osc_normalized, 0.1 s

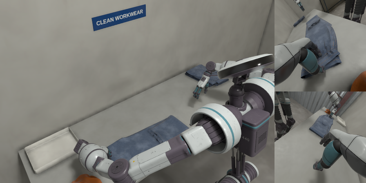R 569 -422 968, 0 1 -100, -2 100 1, 90, tips 21 3 153, 30 113 155, 6 113 154. L 590 556 824, 1 -2 -100, -1 100 -2, 46, tips 21 -25 153, 30 -91 154, 6 -91 154. Base. Camera -425 934 2176, 67 -46 -58, -59 -80 -4

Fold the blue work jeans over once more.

[0.000, 0.000, 0.000, 0.000, 0.000, 0.000, -0.51, 0.000, 0.000, 0.000, 0.000, 0.000, 0.000, 0.000, 0.000, 0.000, 0.000, 0.000, 0.000, 0.000, 0.000, 0.000, 0.21, 0.000, 0.000, 0.000, 0.000, 0.000, 0.000, 0.000, 0.000, 0.000, 0.000, 0.000, 0.000]
